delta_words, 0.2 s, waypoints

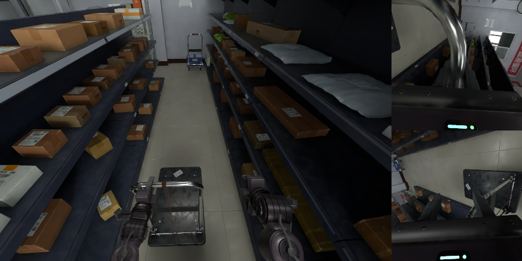R 189 544 313, 0 71 70, 0 70 -71, 60. L -192 619 378, 2 20 98, -1 -98 20, 23. Base. Head 0 40. Camera 1416, 0 65 76, 100 0 0

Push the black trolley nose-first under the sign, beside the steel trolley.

R near 1 tipaway 0 L right 0 tipaway 0 close 23 B523501500
